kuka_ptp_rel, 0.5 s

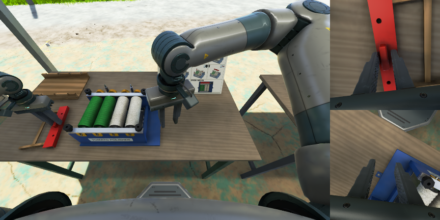R joints 101 17 -87 131 -78 88 95, 374 -12 184, 0 0 -100, -34 94 0, 40. L joints 82 84 -94 106 86 -79 -146, 465 570 31, 0 0 -100, -20 98 0, 25. Torso joints 681. Base. Head 0 52. Camera 130 3 571, 61 0 -79, 0 -100 0

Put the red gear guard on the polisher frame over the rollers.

R: PTP_REL {A1 0.02, A2 0.03, A3 -0.01, A4 0.05, A5 -0.01, A6 -0.03, A7 0.02}
L: PTP_REL {A1 2.82, A2 0.20, A3 1.23, A4 0.88, A5 1.37, A6 -3.84, A7 0.93}
L: GRIP(0.0)
